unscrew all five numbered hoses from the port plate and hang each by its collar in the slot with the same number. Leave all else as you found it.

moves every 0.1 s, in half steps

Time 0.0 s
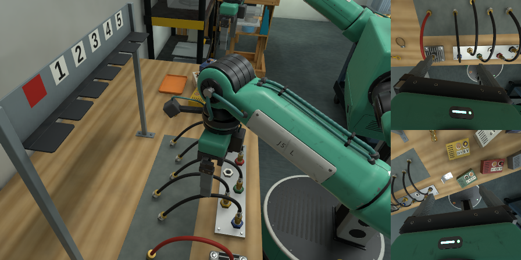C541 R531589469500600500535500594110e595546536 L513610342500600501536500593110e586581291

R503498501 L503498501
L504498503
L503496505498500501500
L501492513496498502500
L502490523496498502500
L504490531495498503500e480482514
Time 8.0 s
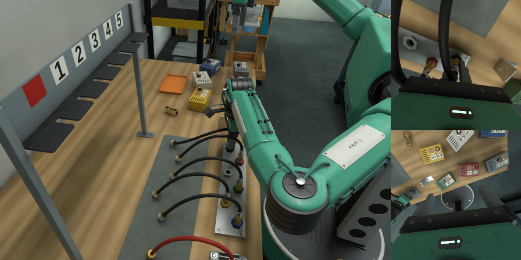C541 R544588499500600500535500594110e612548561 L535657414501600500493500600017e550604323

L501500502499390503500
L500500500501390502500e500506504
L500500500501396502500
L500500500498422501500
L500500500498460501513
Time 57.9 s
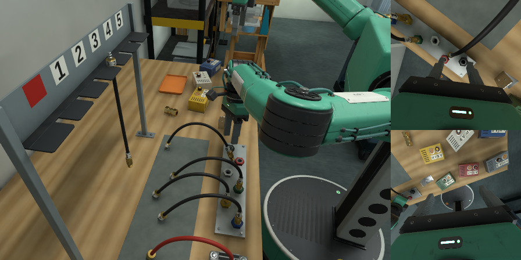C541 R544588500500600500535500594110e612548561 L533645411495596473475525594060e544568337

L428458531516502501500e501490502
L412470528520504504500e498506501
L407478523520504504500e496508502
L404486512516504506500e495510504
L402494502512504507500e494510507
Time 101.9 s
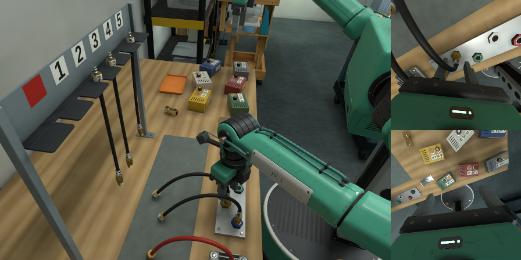C541 R543588499500600500535500594110e612549561 L526652359500600500575500567032e588591290

L503538501500542500500
L503518501500566500500
L503504501500594500500
L503498501500606500500
L503498501500600500497
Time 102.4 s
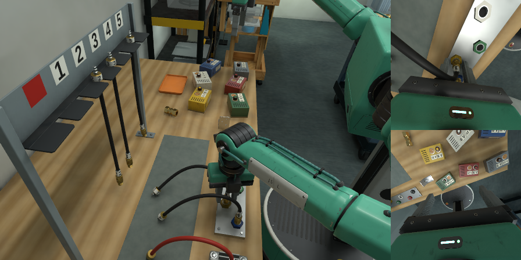C541 R544588499500600500535500594110e612549561 L526657359500600500600500501033e587591290

L501498502501562502500
L503498501500522500500
hold
hold
hold
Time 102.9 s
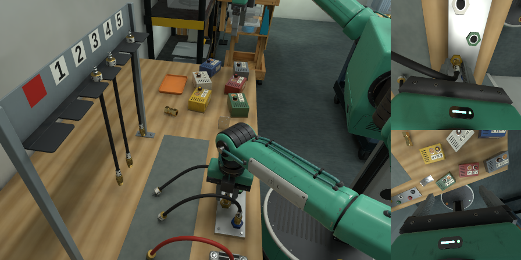C541 R544588499500600500535500594110e612549561 L526657359500600500596500473030e587592290

hold
hold
L503498501499454503470
L503498501499406503500
L503498501501392502500
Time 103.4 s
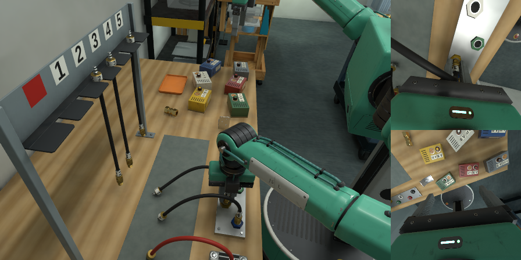C541 R544588499500600500535500594110e612549561 L526657359500600500600500497017e587592290

L499498503501390502500
L501498502501390502500
L501498502501392502500
L501498502501390502500
L501498502499392503500
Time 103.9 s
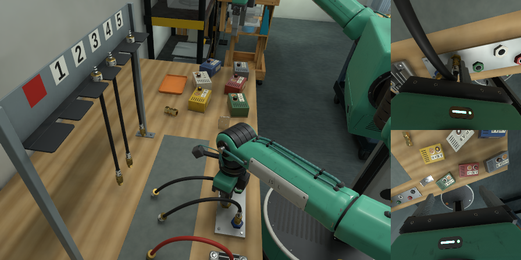C541 R544588499500600500535500594110e612549561 L526657359500600500553500585017e587592290

L501498502499390503500
L501498502499390503500
L501498502499392503500
L501498502499392503500
L499498503499390503500
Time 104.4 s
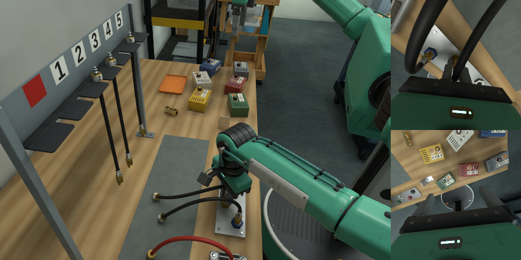C541 R544588499500600500535500594110e612549561 L526657359500600500453500588017e587592290

L499498503499396503500e496496502
L499498503499422503500
L499498503499460503514
L499498503500524500500
L501498502500582500500
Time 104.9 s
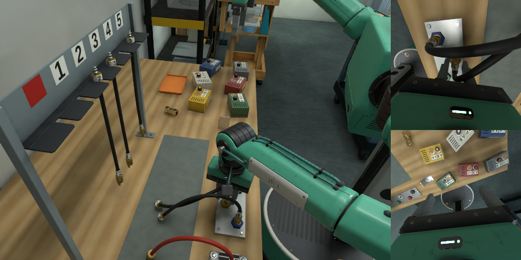C541 R543589500500600500535500594110e612548561 L526657359500600500412500548031e587592290

L503498501500604500500
L504498500498610501500
L504498500498610501500
L502498499500610500500
L500498500499610498500
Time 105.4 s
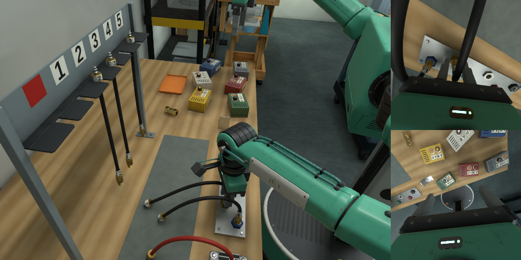C541 R544588499500600500535500594110e612548561 L526657359499600500496500600031e588592290

L503498501499608498500
L504498503500610500500
L503498501500608500500
L503498501500608500500
L501498502500610500500
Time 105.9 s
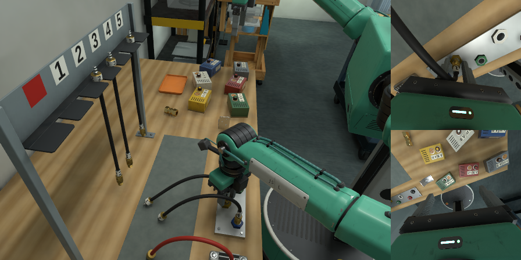C541 R544588499500600500535500594110e612548561 L526657359500600500584500554031e588592290

L501498502498610501500
L503498501497604499500
L503498501497578499500
L503498501500540500469
L503496501501476502500
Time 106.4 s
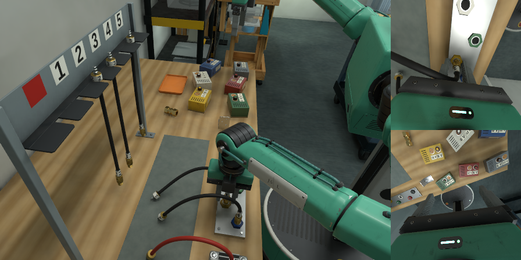C541 R543588499500600500535500594110e612548561 L526657359500600500598500478021e587592290

L503496501501420502500e497500499
L500496500501396502500
L500498500499390503500
L501498502499388503500e496502502
L501498502501388502500e496502502
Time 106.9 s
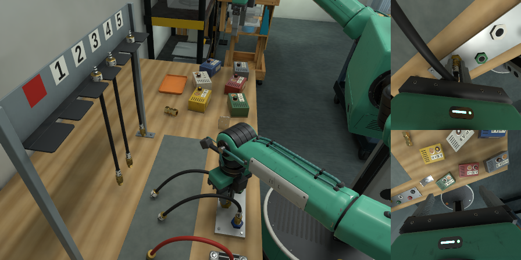C541 R544588499500600500535500594110e612548561 L526657359500600500577500564017e587592290

L501498502501390502500e496502502
Re499502498 L501498502501392502500e496492502
L501498502499390503500
L501498502499376503500
L501498502499384503500
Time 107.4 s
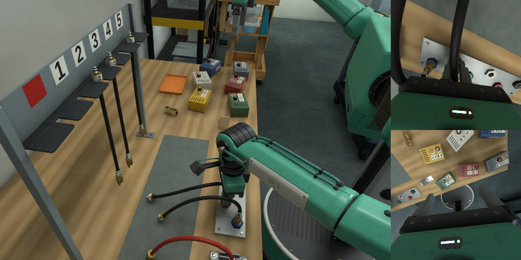C541 R544588499500600500535500594110e612548561 L526657359500600500493500600017e587591290

L501498502499392503500
L501498502499390503500
L501498502499394503500
L501498502499422503500
L499498503501452502500
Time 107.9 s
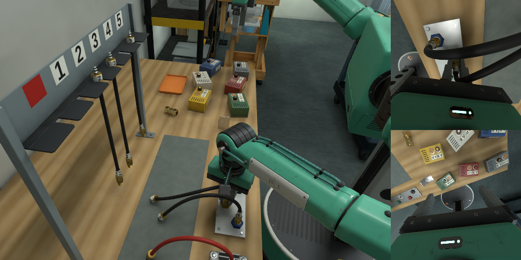C541 R544588499500600500535500594110e612548561 L526657359500600500412500548017e587591290

L499498503501478502500
L499498503499494503500
hold
hold
L499498503501548502513
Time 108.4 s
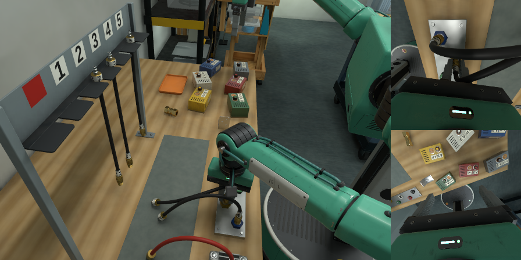C541 R544588499500600500535500594110e612548561 L526657359500600500406500533017e587591290

L499498503500594500500
L501498502500610500500
L503498501500610500500
L504498500500608500500
L504498500500610500500
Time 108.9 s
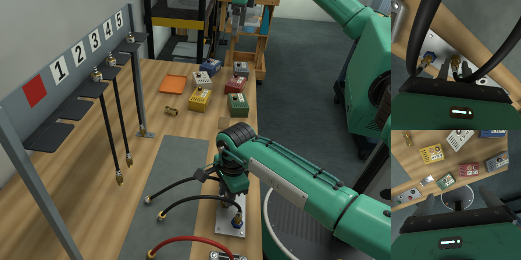C541 R544588499500600500535500594110e612548561 L526657359500600500475500597030e587592290

L503498501500610500500
L501498502498610501500
L503498501498608501500
L503498501499608498500
L503498501499608498500
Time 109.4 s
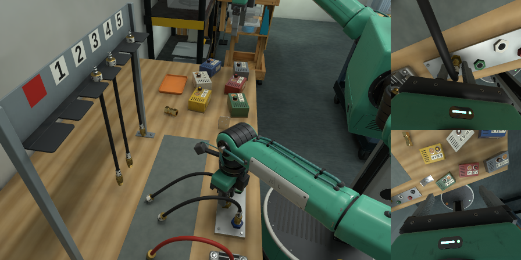C541 R544588499500600500535500594110e612548561 L526657359500600500571500570030e587592290

L503498501500610500500
L503496501500610500500
L503496501500604500500
L501498502500578500500
L501498502498540501470
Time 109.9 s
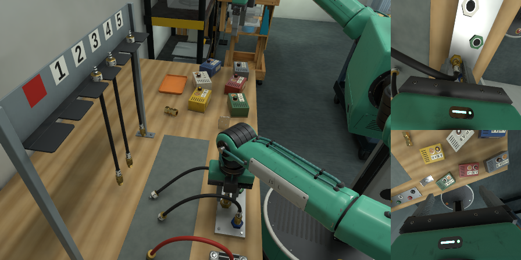C541 R544588499500600500535500594110e612548561 L526657359500600500599500484030e587592290

L503498501498478501500
L503498501501420502500
L500498500501394502500
L500498500501390502500
L500498500501390502500
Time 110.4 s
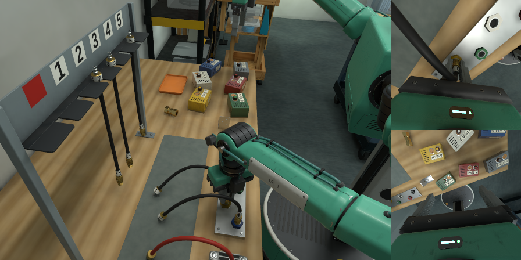C541 R544588499500600500535500594110e612548561 L526657359500600500588500547017e587592290

L500498500501390502500
L501498502499390503500
L501498502499392503500
L501498502499392503500
Re497504499 L501498502499390503500e496494502
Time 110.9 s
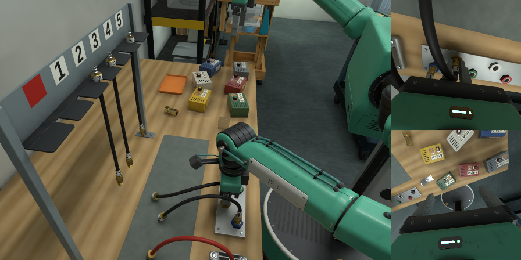C541 R543588499500600500535500594110e612548561 L526657359500600500513500599017e587592290

L501498502499392503500
L501498502499384503500
L501498502499388503500
L501498502499394503500
L502498504499420503500
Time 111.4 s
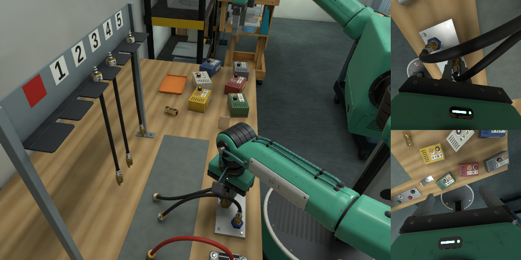C541 R544588499500600500535500594110e612549561 L526657359500600500416500554017e587592290

L502500504499460503513
L500500504500524500500
L502498504500582500500
L503498501500604500500
L502498499500608500500
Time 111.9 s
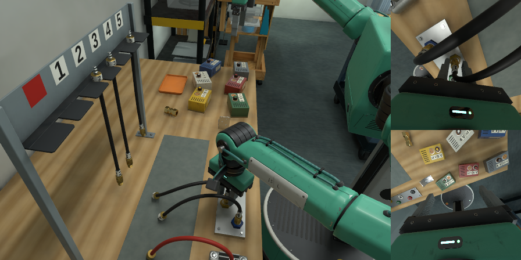C541 R543589500500600500535500594110e612548561 L526657359500600500438500579030e587592290

L502498499500608500500
L503498501500610500500
L503498501498610501500
L503498501498610501500
L503498501499608498500
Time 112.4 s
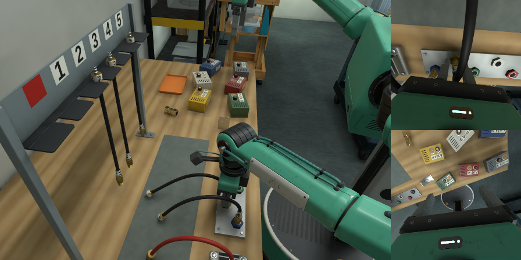C541 R543588499500600500535500594110e612548561 L526657359499600500537500593030e588592290

L503498501499608498500
L501498502500608500500
L503498501500610500500
L503496501498608501500
L503498501498606501500
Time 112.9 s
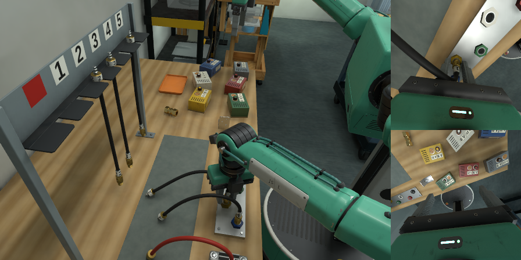C541 R544588499500600500535500594110e612548561 L526657359500600500597500526030e588592290

L503498501499580498500
L503498501500548500500
L501498502500522500500
hold
hold
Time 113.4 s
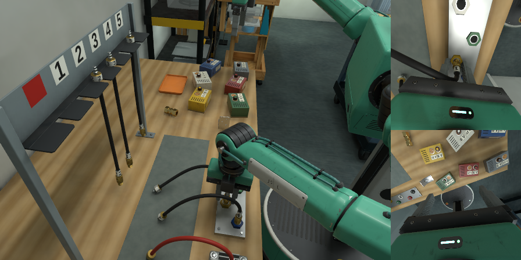C541 R544588499500600500535500594110e612548561 L526657359500600500596500473030e587592290

hold
L503496501499454503470
L503496501499408503500
L503498501500394500500
L500498500500390500500
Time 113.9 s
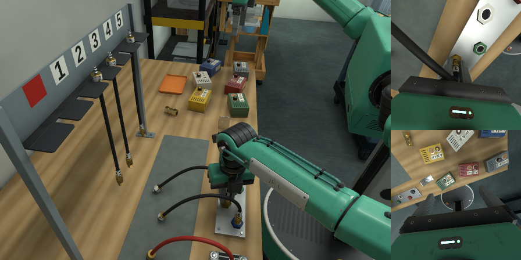C541 R544588499500600500535500594110e612548561 L526657359500600500596500528017e587592290

L500498500501392502500
L501498502501392502500
L501498502499390503500
L501498502499390503500
L501498502501392502500
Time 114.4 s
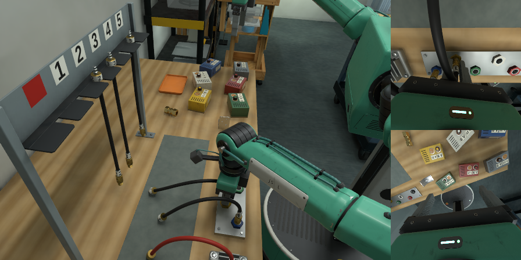C541 R544588499500600500535500594110e612548561 L526657359500600500533500594017e587592290

L501500502501392502500
L501500502499392503500
L501500502499390503500
L501500502501392502500
L501500502501396502500
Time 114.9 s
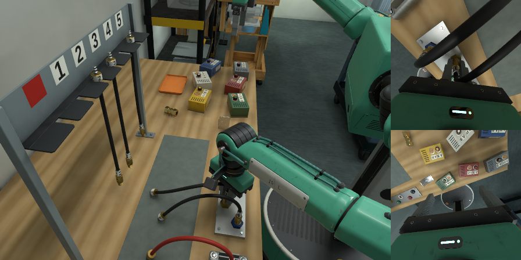C541 R544588499500600500535500594110e612549561 L526657359500600500428500570017e588592290

L501500502499420503500
L499500503499460503513
L500500504500524500500
L501500502500580500500
L504498500500604500500
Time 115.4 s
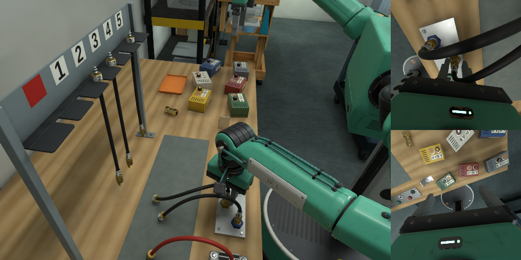C541 R543589499500600500535500594110e612549561 L526657359500600500417500556030e587593290

L504498500500608500500
L503498501500610500500
L500498500500610500500
L502498499500608500500
L503498501500608500500
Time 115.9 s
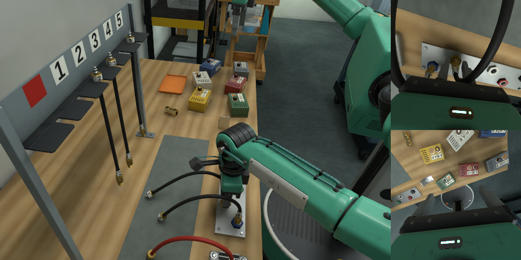C541 R543588499500600500535500594110e612548561 L526657359500600500516500599030e588593290

L503498501498610501500
L503498501498610501500
L503498501499610498500
L503498501499610498500
L501498502500610500500
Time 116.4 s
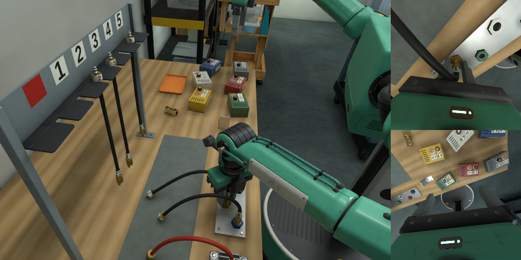C541 R544588499500600500535500594110e612548561 L526657359500600500594500535030e587593290

L503496501500604500500e496496500
L503496501498580501500
L503498501498540501470
L503500501500476500500
L503498501500420500500
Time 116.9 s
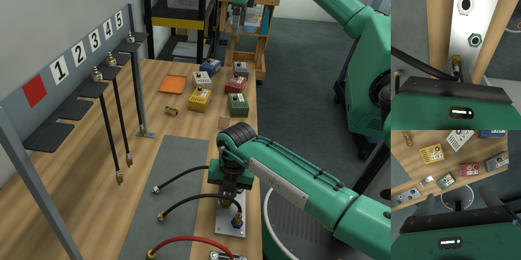C541 R544588499500600500535500594110e612548561 L526657359500600500599500488017e587592290

L499498503501394502500
L499498503501390502500
L501498502501390502500
L501498502499390503500
L501498502499390503500
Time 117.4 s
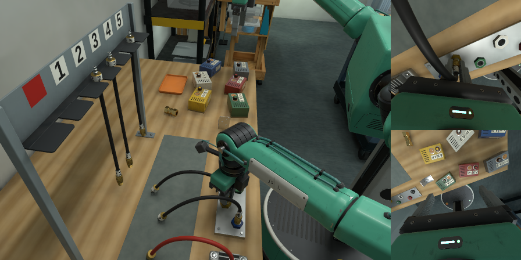C541 R544588499500600500535500594110e612548561 L526657359500600500562500579017e587592290

L499498503499390503500
L499498503499390503500
L499498503499396503500
L501494502499422503500
L501490502501450502500
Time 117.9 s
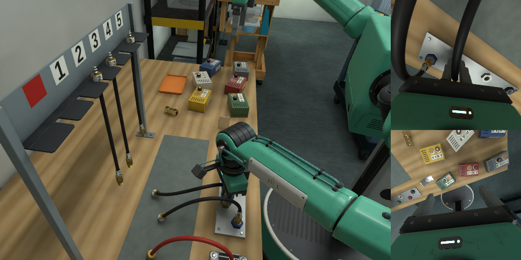C541 R544588499500600500535500594110e612548561 L526657359501600499477501597017e587593290

L501490502501476502500
hold
hold
hold
hold
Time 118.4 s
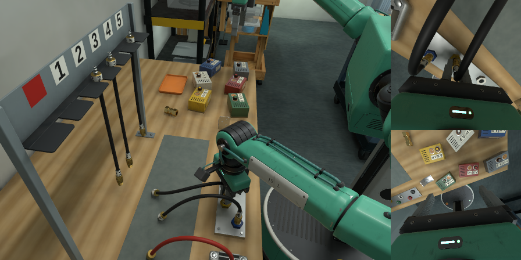C541 R544588499500600500535500594110e612548561 L526656359500600500462500593017e587592290

hold
hold
hold
L502490499500516500500
L504484503498528501500
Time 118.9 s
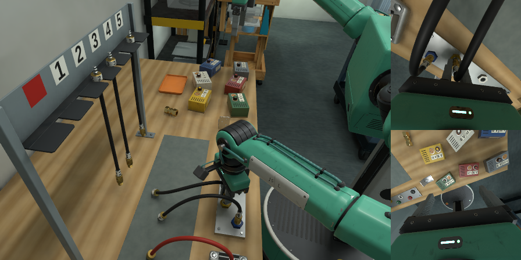C541 R543588499500600500535500594110e612548561 L526655359500600500470500595017e588592290

L504488527484520503500
L505498548469506505500
L502516541461500507500
L499530522463500506500
L502524508478500504500
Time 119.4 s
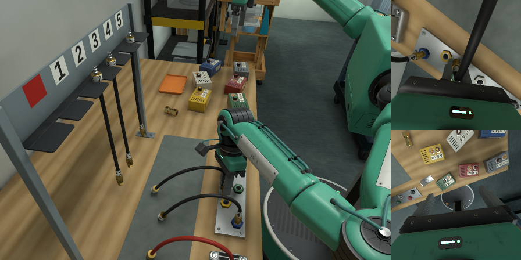C541 R543589500500600500535500594110e612548561 L526659367495596472475526593017e573602299

L503508501494500501513
L504504500500500500500
hold
hold
hold
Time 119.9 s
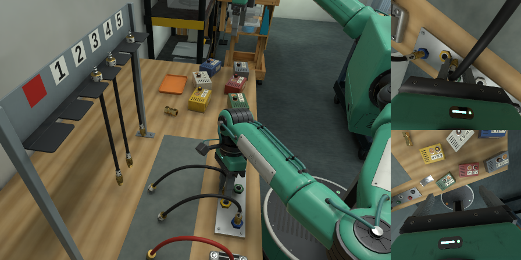C541 R544588499500600500535500594110e612548561 L526660367495596471475527593030e572604300

hold
hold
L504492503500500500515
L507466514
L510436526500500500527
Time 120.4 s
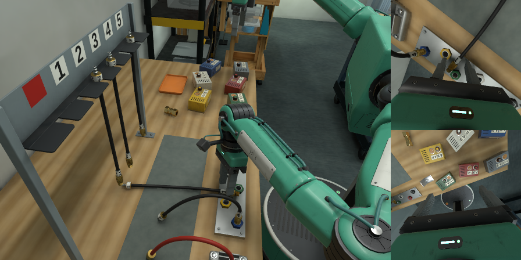C541 R543588499500600500535500594110e612548561 L527657368495596471475527593045e571604301

L504424533503502501500
L493426536504506500500
L461442534511514499500
L428458534517520499500e470496525
L410470529520524500500
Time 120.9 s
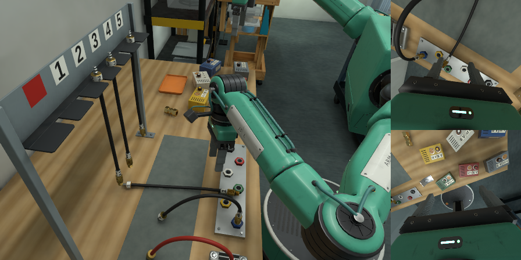C541 R543588499500600500535500594110e612548561 L516639378493598482486517598060e564602307

L404478521519526502500
L400486507515528504500
L401496496513528505500
L403502486511528506500
L401506478510526507500
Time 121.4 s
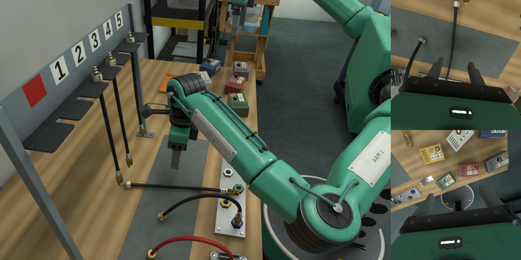C541 R544588499500600500535500594110e612548561 L488638377488599498512503599060e558603313

L401508478508526507500
L410508478505524506500
L445504486503516505500
hold
hold
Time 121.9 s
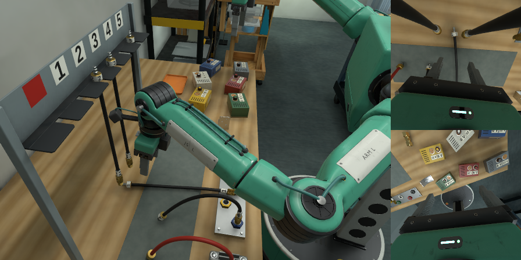C541 R543588499500600500535500594110e612548561 L472639374485599504526500597060e554605318

hold
hold
hold
L501500502
hold
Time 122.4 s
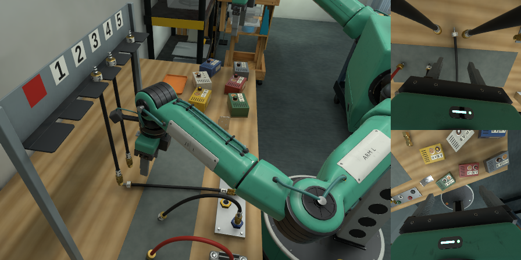C541 R543588499500600500535500594110e612548561 L472640374484599503526501597060e554605318

L501498502
hold
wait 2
L482518504502490510485e497502504
L462538504504480518500
L455546503503476521500
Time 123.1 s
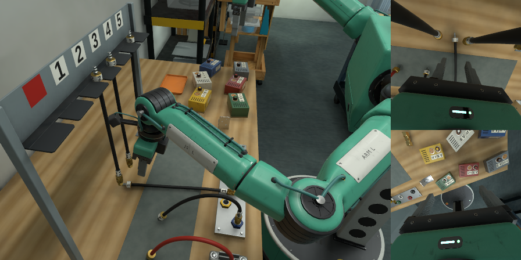C541 R544588499500600500535500594110e612548561 L468644374478597503519501598045e554606318

L455548503503476521500
L457546502504478518500
L461544503503482516500
L472542502501488511500
L480536500
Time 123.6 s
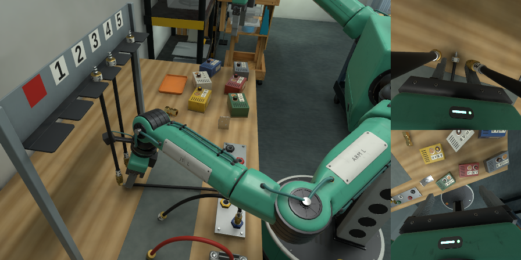C541 R544588499500600500535500594110e612548561 L457656375464593501501500600045e553612321

L486532502
L488530503501500502500
L496518500
hold
hold
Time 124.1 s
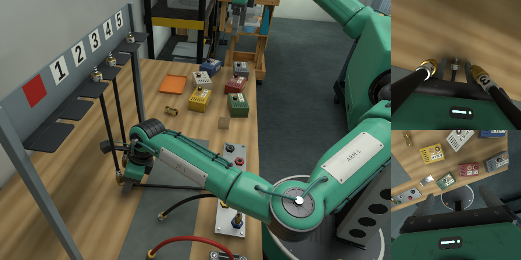C541 R544588499500600500535500594110e612548561 L453664374463593501500499600045e552614323

L503500501498500501460
L503500501498500501460
L503500501500500500461
hold
hold
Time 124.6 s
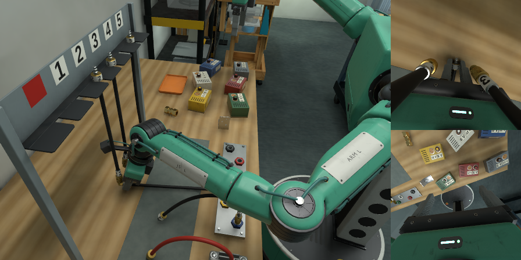C541 R544588499500600500535500594110e612548561 L453664375462593501500499600018e552614323

hold
L519460498500502515500
L533420496501502530500
L540400492501504535500e544466438
L541400494501504535500e545464441
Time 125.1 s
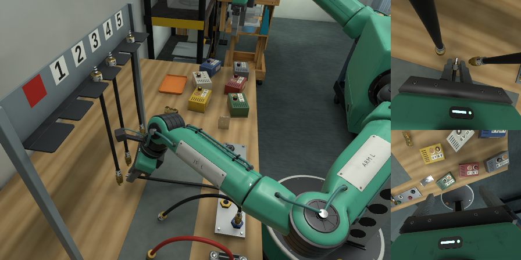C541 R544588499500600500535500594110e612548561 L459650373446584502502499600018e560610313

L538402496502504537500e544468448
L538406496501504535500
L537404494503504534500
L539402493504504536500
L540402495502504537500
